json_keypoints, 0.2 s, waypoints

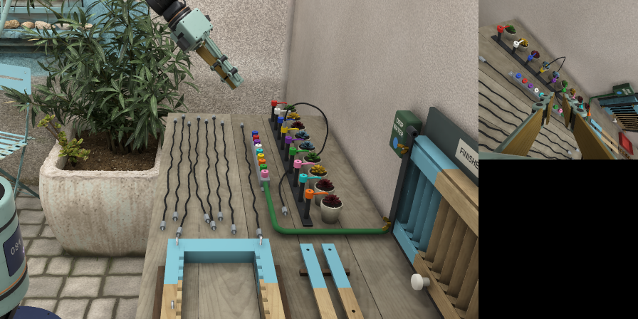R 769 322 283, 68 -23 -70, 31 -77 55, 23. Base. Camera 659 -1164 756, 9 89 -45, 100 -7 5
{"arm": {"points": [687.7, 348.5, 366.6, 762.7, 338.2, 271.1, 776.2, 304.9, 295.0]}, "base": [0.0, 0.0, 0.000]}

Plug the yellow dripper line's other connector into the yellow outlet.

{"arm": {"points": [721.1, 299.9, 362.1, 785.7, 271.8, 262.6, 804.1, 245.4, 291.4]}, "base": [-0.3, 0.0, 0.000]}
